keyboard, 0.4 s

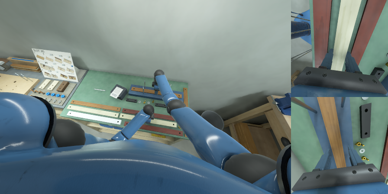R 105 774 519, 0 100 -1, -18 -1 -98, 54. L 22 826 254, 0 100 0, 18 0 98, 39. Base. Camera 854, 0 86 51, 100 0 0

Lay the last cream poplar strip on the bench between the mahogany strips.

R> w4 L> x39
